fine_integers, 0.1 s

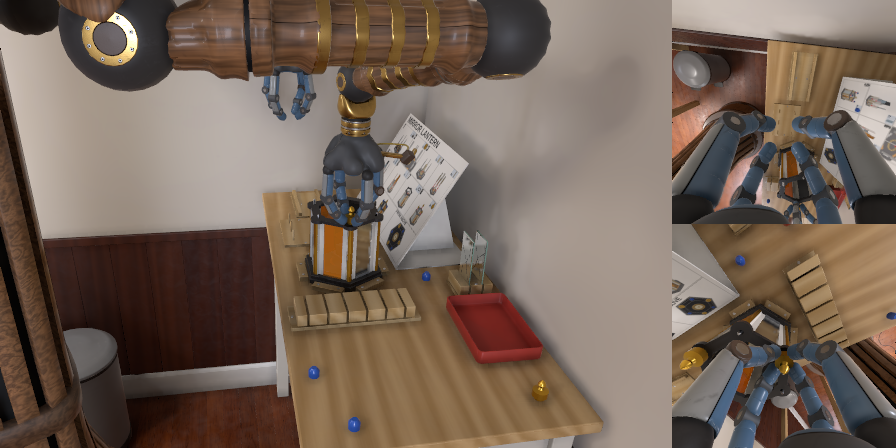R 575 -52 182, 0 0 -100, -98 19 0, 21, tips 0 -20 179, 20 0 178, 0 20 179, -20 0 178. L 678 347 300, 0 -1 -100, 92 40 0, 39, tips 0 29 179, 29 0 179, 0 -29 179, -29 0 178. Camera -123 -893 694, 55 71 -44, 80 -60 3
57541,-5201,18249,20011,-24159,-35,2056,0,-1978,17877,2027,-35,17821,48,2038,17885,-2027,19,17834,67765,34683,29987,17179,26225,-52,3925,0,2938,17859,2941,-46,17863,-4,-2947,17864,-2918,44,17846

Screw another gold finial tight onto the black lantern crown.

57574,-5166,18176,14909,-27591,-44,480,0,-626,17131,327,65,16821,48,138,16785,-195,37,16795,67749,34664,30039,17183,26229,-38,3906,0,2955,17812,2971,-53,17816,-61,-2917,17827,-2986,34,17822
